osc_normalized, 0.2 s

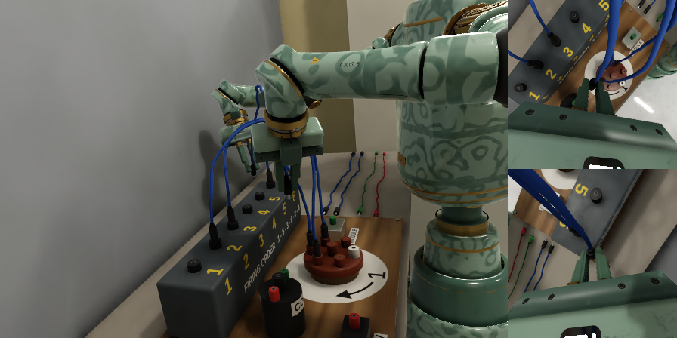R 539 -22 971, -22 37 -90, 92 38 -6, 13. L 445 321 1033, 8 -39 -92, -99 -15 -3, 14. Base. Camera 435 985 1266, 9 -95 -29, -99 -6 -14

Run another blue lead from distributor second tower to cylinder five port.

[-0.024, 0.240, 0.042, 0.183, 0.049, 0.040, 1.00, -0.154, 0.023, -0.215, -0.201, -0.029, 0.024, 0.99, 0.000, 0.000, 0.000]
